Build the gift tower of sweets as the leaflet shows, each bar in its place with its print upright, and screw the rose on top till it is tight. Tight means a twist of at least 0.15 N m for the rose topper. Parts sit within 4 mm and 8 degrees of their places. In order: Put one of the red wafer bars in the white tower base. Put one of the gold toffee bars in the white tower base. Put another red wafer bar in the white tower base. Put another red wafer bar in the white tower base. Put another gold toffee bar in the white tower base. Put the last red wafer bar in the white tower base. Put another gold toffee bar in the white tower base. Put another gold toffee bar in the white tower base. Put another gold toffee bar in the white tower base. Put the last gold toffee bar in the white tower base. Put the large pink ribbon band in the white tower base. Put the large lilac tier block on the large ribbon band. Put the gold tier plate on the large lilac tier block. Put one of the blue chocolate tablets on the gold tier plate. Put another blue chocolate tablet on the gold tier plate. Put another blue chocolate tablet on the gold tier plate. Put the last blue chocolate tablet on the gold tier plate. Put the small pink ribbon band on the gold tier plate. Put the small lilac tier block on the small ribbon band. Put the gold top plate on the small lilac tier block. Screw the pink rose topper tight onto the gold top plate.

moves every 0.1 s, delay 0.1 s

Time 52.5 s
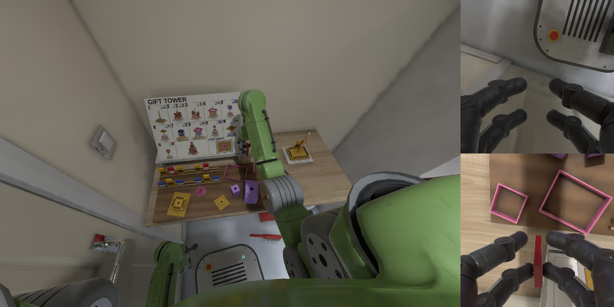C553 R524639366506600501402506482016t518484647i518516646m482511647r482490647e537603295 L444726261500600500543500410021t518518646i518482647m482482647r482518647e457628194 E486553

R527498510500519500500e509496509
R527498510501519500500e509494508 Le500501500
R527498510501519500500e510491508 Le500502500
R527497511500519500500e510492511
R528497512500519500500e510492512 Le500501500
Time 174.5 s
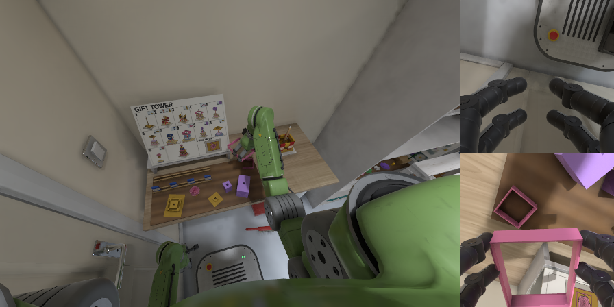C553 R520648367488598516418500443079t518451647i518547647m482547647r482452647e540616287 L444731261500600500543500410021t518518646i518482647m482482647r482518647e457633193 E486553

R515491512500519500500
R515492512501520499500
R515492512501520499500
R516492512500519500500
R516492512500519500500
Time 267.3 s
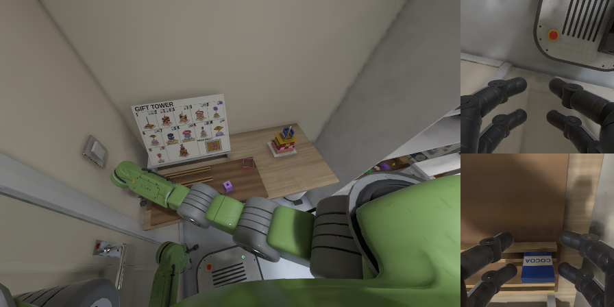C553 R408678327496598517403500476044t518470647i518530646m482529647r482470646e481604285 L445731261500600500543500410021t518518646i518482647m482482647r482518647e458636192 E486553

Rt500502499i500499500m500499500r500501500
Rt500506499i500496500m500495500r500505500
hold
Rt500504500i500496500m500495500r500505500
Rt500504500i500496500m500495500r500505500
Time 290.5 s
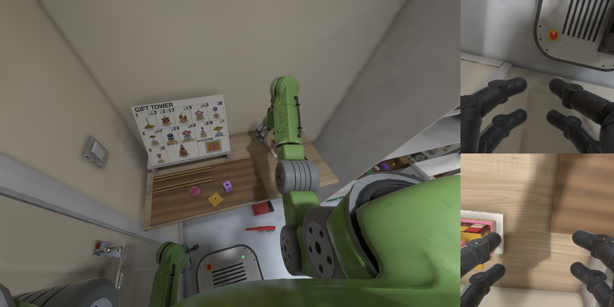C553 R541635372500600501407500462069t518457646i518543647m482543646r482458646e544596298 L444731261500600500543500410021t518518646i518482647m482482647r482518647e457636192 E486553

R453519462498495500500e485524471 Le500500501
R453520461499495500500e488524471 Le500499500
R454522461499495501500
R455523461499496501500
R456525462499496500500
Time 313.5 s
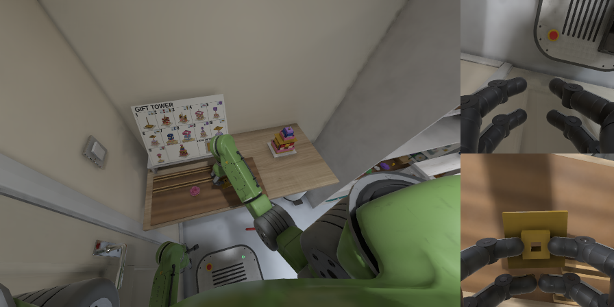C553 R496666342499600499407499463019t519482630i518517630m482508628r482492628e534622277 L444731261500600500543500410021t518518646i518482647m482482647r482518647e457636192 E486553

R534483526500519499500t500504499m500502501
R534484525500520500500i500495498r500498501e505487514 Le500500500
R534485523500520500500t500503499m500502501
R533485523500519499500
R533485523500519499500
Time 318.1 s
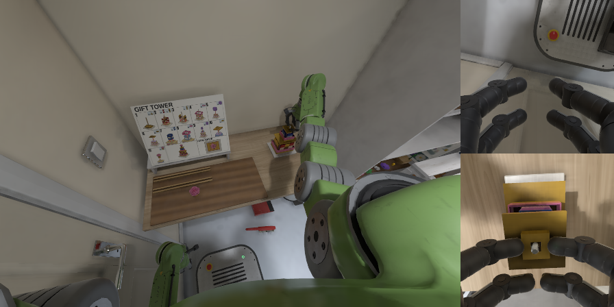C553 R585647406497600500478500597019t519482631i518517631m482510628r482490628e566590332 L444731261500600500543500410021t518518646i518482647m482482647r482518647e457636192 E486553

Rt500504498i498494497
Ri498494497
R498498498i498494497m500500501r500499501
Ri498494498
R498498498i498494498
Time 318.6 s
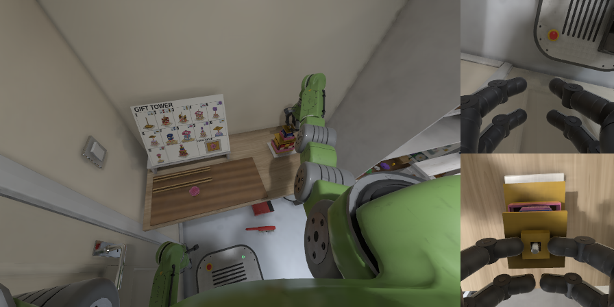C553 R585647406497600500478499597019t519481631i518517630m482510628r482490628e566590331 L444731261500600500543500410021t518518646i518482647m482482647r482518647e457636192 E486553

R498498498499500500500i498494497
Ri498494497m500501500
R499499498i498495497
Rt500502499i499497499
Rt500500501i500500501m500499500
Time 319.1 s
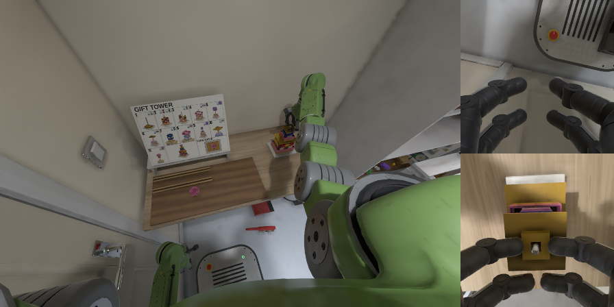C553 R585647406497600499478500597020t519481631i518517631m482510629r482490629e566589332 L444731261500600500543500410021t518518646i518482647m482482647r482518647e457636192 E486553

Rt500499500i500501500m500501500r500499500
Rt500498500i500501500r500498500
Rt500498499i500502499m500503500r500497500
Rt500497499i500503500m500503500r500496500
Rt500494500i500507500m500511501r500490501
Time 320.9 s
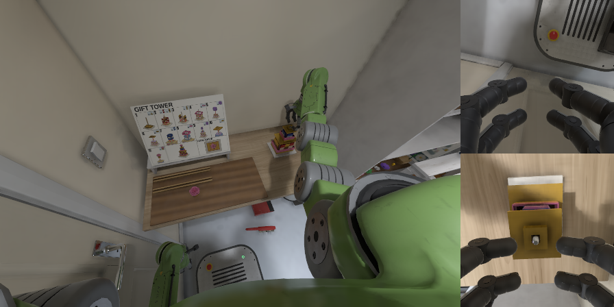C553 R585639406497600499478500598033t519475631i518524631m482524631r482476630e566586332 L444731261500600500543500410021t518518646i518482647m482482647r482518647e457636192 E486553

R499495498
R500497499
hold
hold
hold
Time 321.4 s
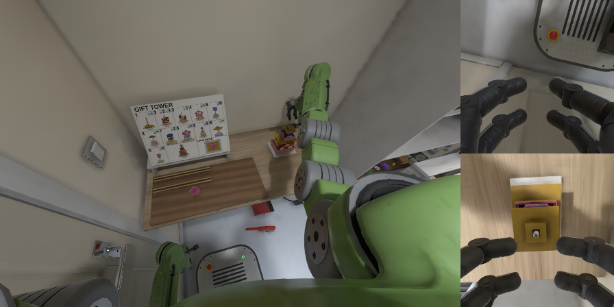C553 R585637406497600499478500597033t519475631i518524631m482524631r482476630e566585332 L444731261500600500543500410021t518518646i518482647m482482647r482518647e457636192 E486553

Rt500499502i500501502m500502502r500498502
Rt500489510i500512510m500513510r500487510
Rt500473516i500530517m500531517r500469517
Rt500458513i500538514m500539514r500462514
Ri500533506m500533506r500467506
Rt500479500i500522499m500522500r500478500
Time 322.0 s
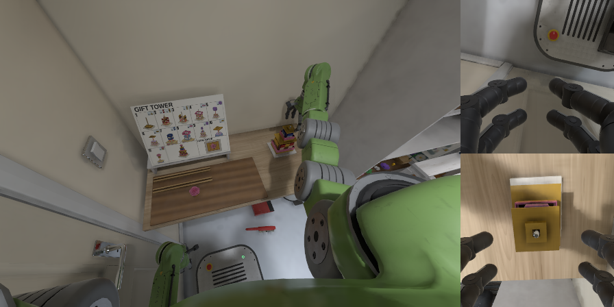C553 R585637406497600499478500598111t519436648i518563648m482563648r482438648e566585332 L444731261500600500543500410021t518518646i518482647m482482647r482518647e457636192 E486553

Rt500490499r500488499
hold
hold
Ri500501500
R492500494500496500500t500509500i500494500m500495500r500506500
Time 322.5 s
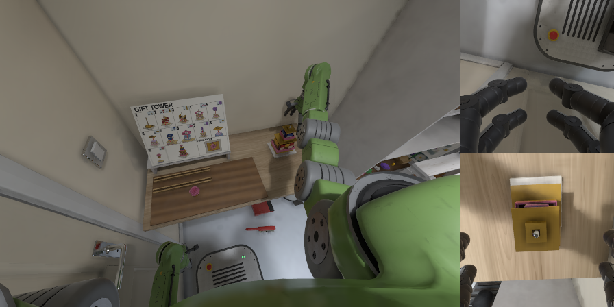C553 R585637406497600499478500598126t519426647i518573646m482574647r482426647e566585332 L444731261500600500543500410021t518518646i518482647m482482647r482518647e457636192 E486553

R479501487500488500500t500512500i500488500m500489500r500511500
R465502479500478500500t500511500i500488500m500489500r500511500e480519481 Le500500500
R456501472500469499500t500508499i500489499m500490499r500510499e475518475 Le499500500
R452501469500463499500t500506500i500488500m500490500r500511500e474515473 Le499500500
R453502471500460500500t500505500i500488500m500489500r500511500e476509474 Le500500500
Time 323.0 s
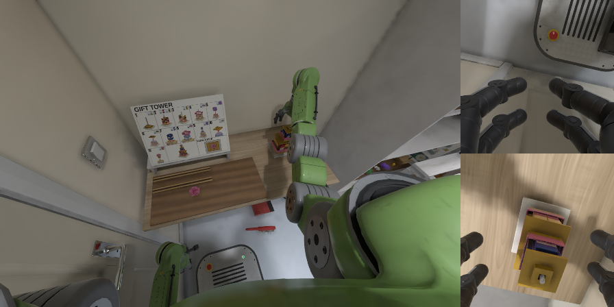C553 R567638395499600499438500578099t519441647i518556646m482558647r482442647e556595321 L444731260500600500543500410021t518518646i518482647m482482647r482518647e457636192 E486553

R457502473499460500500t500505500i500487500m500489500r500512500
R460502475498460500500t500506500i500488500m500489500r500511500
R462502476498460500500t500507500i500488500m500489500r500511500
R464502477499460500500t500508500i500495500m500489500r500512500
R465502477499460500500t500509500i500495500m500490500r500510500
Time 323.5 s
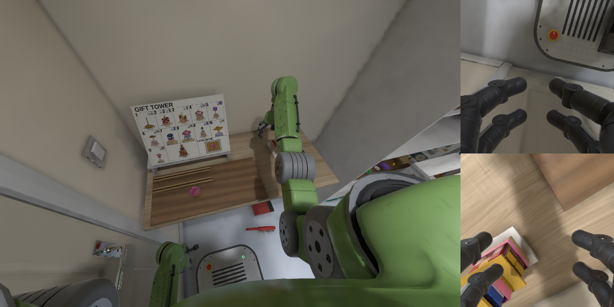C553 R546640382500600499401501515072t519451647i518539647m482542647r482459647e545597308 L444731261500600500543500410021t518518646i518482647m482482647r482518647e457636192 E486553

R466502478499460501500t500509500i500496500m500495500r500505500
R467502478499460501500t500509500i500496500m500496500r500503500
R467502479500460500500t500499500i500499500
R468502480500460500500t500503499i500493499m500492499r500508499
R469502480499461500500t500503500i500499500m500499500r500501500e490505486 Le500500500
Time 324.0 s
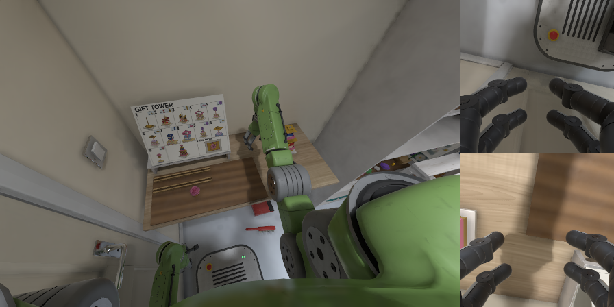C553 R528641371501600500418501443060t519459647i518535646m482534647r482466647e539597297 L444731261500600500543500410021t518518646i518482647m482482647r482518647e457636192 E486553

R469502480499461500500e490509487
R469502480499461501500t500501500i500500501m500501500r500499500e491511488 Le500500499
R469502480500460501500t500502500i500501500m500502500r500498500e491509487
R469503480500460501500m500501500e492507487
R469504479499461501500e492508490 Le500500500
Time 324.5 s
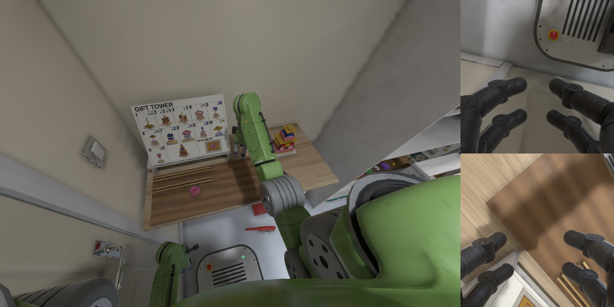C553 R511642360501600500478501402054t519464647i518534647m482534647r482466647e534601290 L444731261500600500543500410021t518518646i518482647m482482647r482518647e457636192 E486553

R469503480499461500500e492506490
R469504480500461500500e492505490
R469505480500461501500e492504489
R468505479499460501500e492506492 Le500499500
R466505479499460501500e490505493
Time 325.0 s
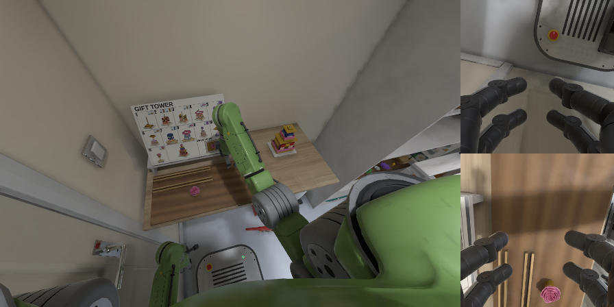C553 R494645350501600500550500413054t519465647i518535646m482535647r482465647e529605285 L444731261500600500543500410021t518518646i518482647m482482647r482518647e457636192 E486553

R465507478500461501500
R465508478500461501500
R463509477500461500500
R461511476499461500500
R459514475499461501500
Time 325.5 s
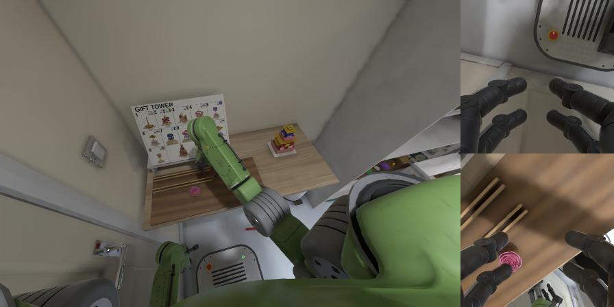C553 R474650338501600500595499470054t519465647i518535646m482535647r482465647e523605282 L444731261500600500543500410021t518518646i518482647m482482647r482518647e457636192 E486553

R457518475500462501500
R462521479500468501500
R471522484500475502500
R482520491500484502500
R493517496
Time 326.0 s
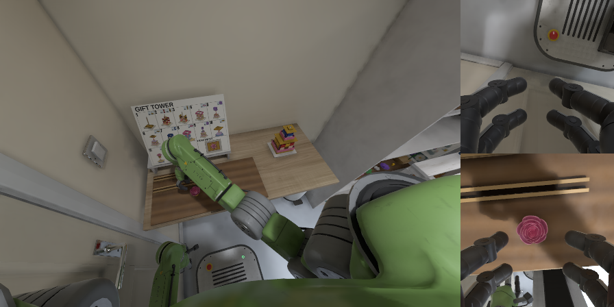C553 R456661328501600500597499524054t519465647i518535646m482535647r482465647e516608281 L444731261500600500543500410021t518518646i518482647m482482647r482518647e458636192 E486553

R500512499500499501500
hold
hold
hold
hold
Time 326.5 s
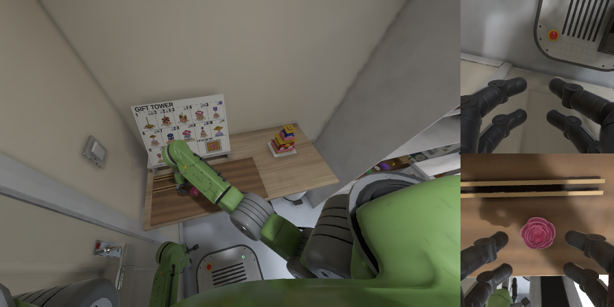C553 R456664328500600500597500525054t519465647i518535646m482535647r482465647e516610280 L444731261500600500543500410021t518518646i518482647m482482647r482518647e457636192 E486553

hold
R501500500
R502500500
R502500500
hold
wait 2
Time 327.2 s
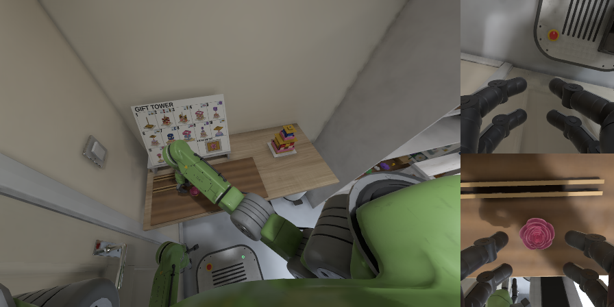C553 R456665328500600500597500524054t519465647i518535646m482535647r482465647e516610280 L444731261500600500543500410021t518518646i518482647m482482647r482518647e457636192 E486553

R501507500
R501514500
R501518500
R500518500
R501518499
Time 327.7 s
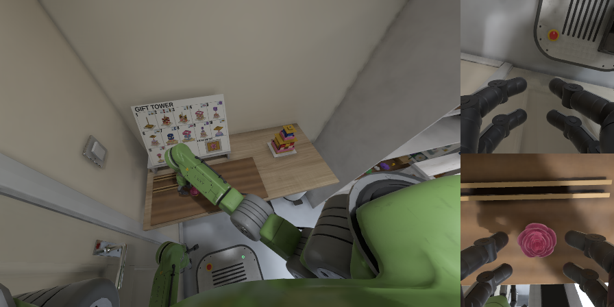C553 R456672328500600500597500524054t519465647i518535646m482535647r482465647e516613281 L444731261500600500543500410021t518518646i518482647m482482647r482518647e457636192 E486553

R501516499
R501513499
R501509500
R501504499
R500501499
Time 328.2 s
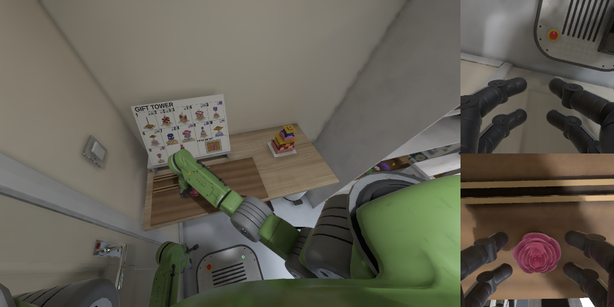C553 R456678328500600500597500524054t519465647i518535646m482535647r482465647e516616280 L444731261500600500543500410021t518518646i518482647m482482647r482518647e457636192 E486553

hold
R501500500
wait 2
R501499499t500503500i500497500m500497500r500503500
Rt500509500i500492500m500491500r500508500
Rt500512500i500488500m500488500r500512500
Rt500513500i500488500m500488500r500512500
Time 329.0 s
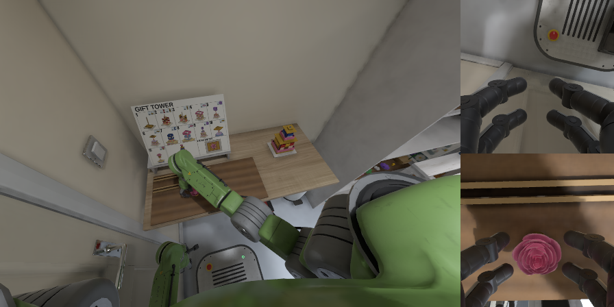C553 R456678328500600500597500524045t519470647i518531646m482530647r482469647e516616280 L444731261500600500543500410021t518518646i518482647m482482647r482518647e457636192 E486553

Rt500511500i500488500m500489500r500512500
Rt500502499i500497499m500496499r500504499
Rt500504497i500492496m500491496r500509496
Rt500502498i500494497m500493497r500506497
hold
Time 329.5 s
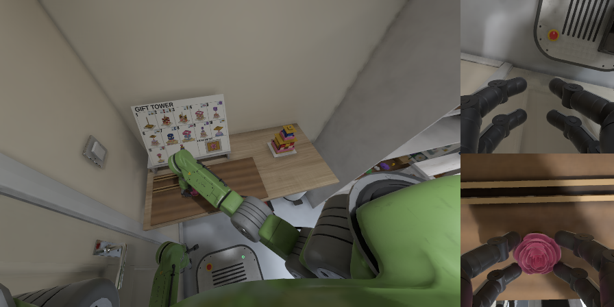C553 R456678328500600500597500524031t519477646i518524646m482523647r482476647e516616280 L444731261500600500543500410021t518518646i518482647m482482647r482518647e457636192 E486553

R501496500t500503499i500496499
R501493499
R500489499t500504499
R500485499i500495499r500506498
R501480499r500507498
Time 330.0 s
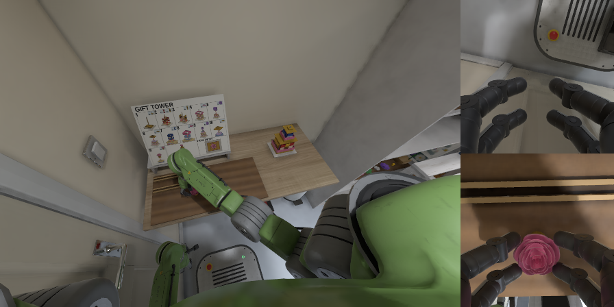C553 R456675328500600500597500524030t519477646i518524646m482523646r482476646e516615280 L444731261500600500543500410021t518518646i518482647m482482647r482518647e457636192 E486553

R501478500m500494498
R501484500m500493498
R501491500i500495499
R501497499r500507498
Ri500495499
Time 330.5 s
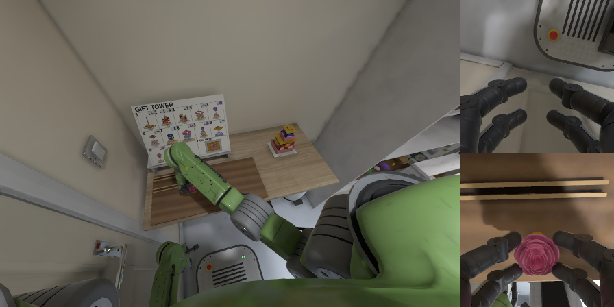C553 R456667328500600500597500524029t519478646i518523646m482523646r482476646e516612281 L444731261500600500543500410021t518518646i518482647m482482647r482518647e457636192 E486553

Rt500504499m500493498
Ri500495499r500507498
R503498501m500492498r500508498
R513495506i500494498
R524491513
R534486520
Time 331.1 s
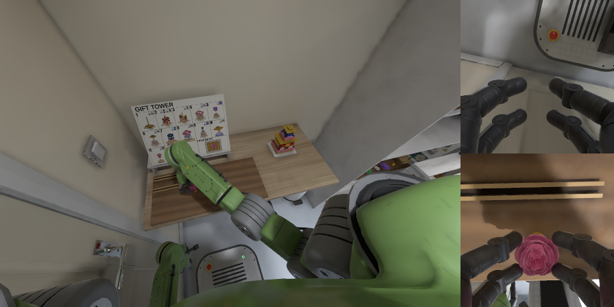C553 R460666330500600500597500524027t519479646i518522646m482522646r482477646e519611281 L444731261500600500543500410021t518518646i518482647m482482647r482518647e458636192 E486553

R541484524i500495499
R545483525
R545483526i500496499
R544482526
R544483526e511496509 Le500500501
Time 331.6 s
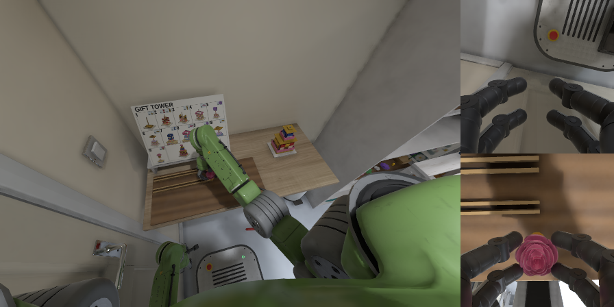C553 R481657344499600500597501524026t519479646i518521645m482522646r482477646e527607283 L444731261500600500543500410021t518518646i518482647m482482647r482518647e457636192 E486553

R544483526500501499500e510498511
R544482526
R544483526
R544482526t500502499i500498499m500495498r500506498e510491515
R544483525500501499500i500496499m500493498r500507498e510492517
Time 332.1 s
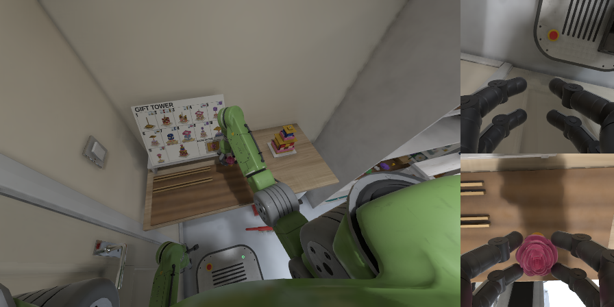C553 R505648358500600500597501524026t519479646i518521645m482522646r482477646e533603290 L444731261500600500543500410021t518518646i518482647m482482647r482518647e457636192 E486553

R544483525i500497499m500494498r500506498
R544483526t499500500i500499500m500496499r500504499
R544483526
R544483526501501500500t500501500m500495499
R544483525t500502499i500497499m500494498r500506499
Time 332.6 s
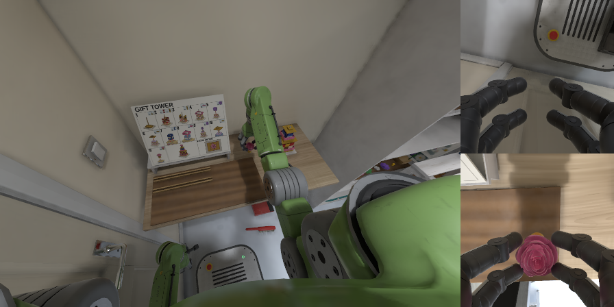C553 R529639373500600499597500523027t518478646i518522645m482522646r482477646e540595301 L444731261500600500543500410021t518518646i518482647m482482647r482518647e457636192 E486553

R544484525501501499500t500503499i500496499m500493498
R544484525t500503499r500507498
R544485526m500493498
R544486526501501500500r500508498
R544487526r500507498
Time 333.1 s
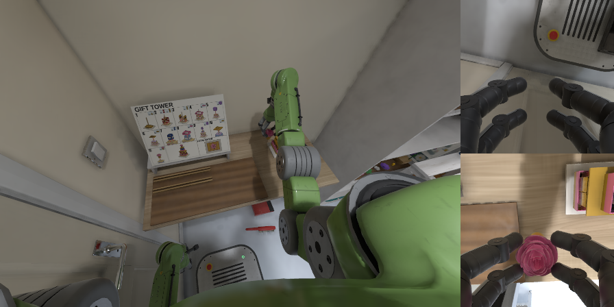C553 R552631387500600499598500521026t518479645i518521645m482522646r482477646e550586314 L444731261500600500543500410021t518518646i518482647m482482647r482518647e457636192 E486553

R545488526
R544490525
R541492525501501499500e522487526 Le501500500
R534497520e518493521
R525502515e514497515 Le500501500
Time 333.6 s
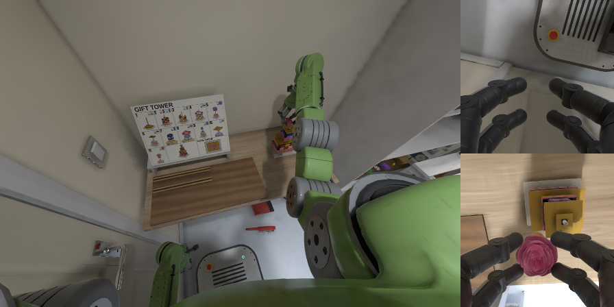C553 R576626401500600498598501520026t518479645i518521645m482522646r482478646e561576329 L444731261500600500543500410021t518518646i518482647m482482647r482518647e457636192 E486553

R513508508
R503510503
R499508499
hold
hold
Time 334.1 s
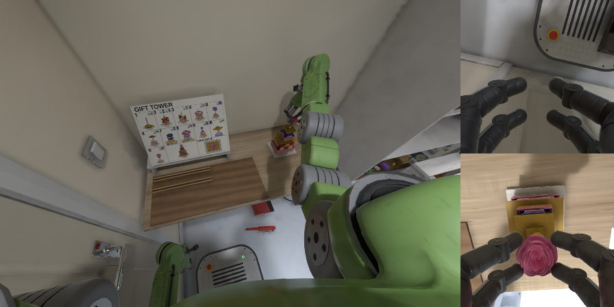C553 R581630405500600499598500520026t518479645i518521645m482522646r482478646e563577331 L444731260500600500543500410021t518518646i518482647m482482647r482518647e457636192 E486553

R499499499501500500500
hold
R499500499
R498501499
R498503499
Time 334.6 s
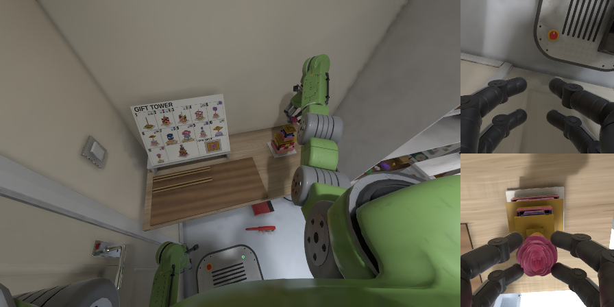C553 R581630405500600500598500520026t518479645i518521645m482522646r482478646e563578330 L444731261500600500543500410021t518518646i518482647m482482647r482518647e457636192 E486553

R498505498
R499506498
R499506498
R500503499
R500501499t500502500i500498500r500506499
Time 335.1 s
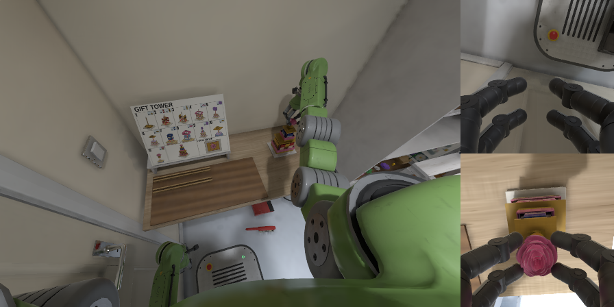C553 R581633405500600500598500520025t518479645i518520645m482521646r482478646e563580330 L444731261500600500543500410021t518518646i518482647m482482647r482518647e457636192 E486553

R500501499500512500500i500497499r500507498
R500501499500533500500
R500501499500548500500
R500501499500553500500
R499501499500555500500
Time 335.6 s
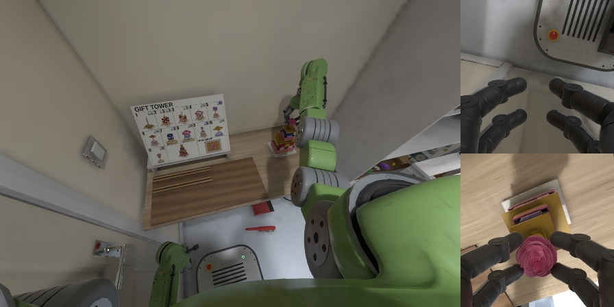C553 R581633405500600500595500469025t518479646i518520645m482521646r482478645e563583331 L444731261500600500543500410021t518518646i518482647m482482647r482518647e457636192 E486553

R499501499500554500500t500502499
R499500499500554500500
R499500499500555500500r499506499
R499501499500555500500m499492498r499506499
R499500499500554500500m499492498r499506499
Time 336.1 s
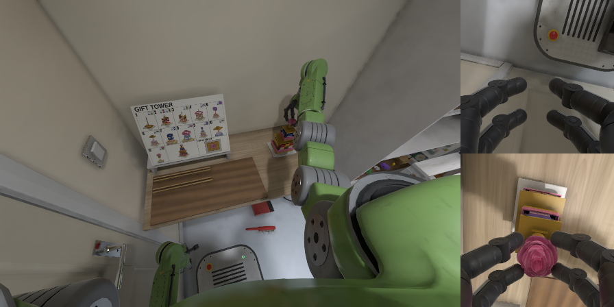C553 R581633405500600500534500406024t518480645i518521645m482522646r482478645e563587332 L444731261500600500543500410021t518518646i518482647m482482647r482518647e457636192 E486553

R499500499500554500500m499492498r499506499
R499501500500554500500m499492498r499506499
R499500500500555500500m499492498r499505499
R499500499500554500500m499492498r499505499
R499501500500554500500m499492498
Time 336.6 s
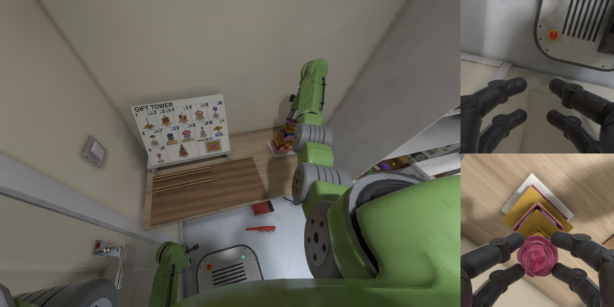C553 R581633405500600500431500428025t518480645i518521645m482522646r482479646e563590333 L444731261500600500543500410021t518518646i518482647m482482647r482518647e457636192 E486553

R499500500500554500500i499496499m499492498r499505498
R499500500500554500500m499492498
R500500500500554500500i499496500m499492498
R500500499500555501500i499497500m499492498r499505499
R500500499500555500500i499497500m499493498r499505499
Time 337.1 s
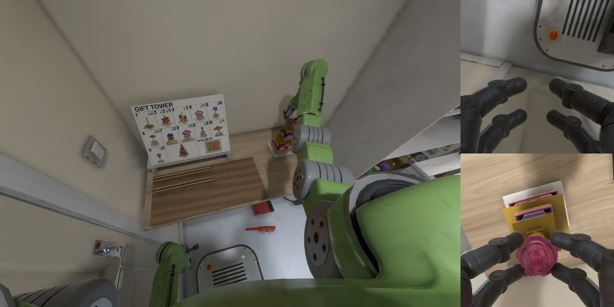C553 R581633405500600500402500519024t518480645i518520645m482521646r482479645e564592333 L444731261500600500543500410021t518518646i518482647m482482647r482518647e457636192 E486553

R500500500500555500500i499497499m499493498r499506499
R500500500500554500500i499498499m499494498r499506498
R501500499500554500500i499498499m499494498r499506498
R501500499500554500500i499498499m499494498r499506498
R500500499500555500500i499498499m499494498r499506498
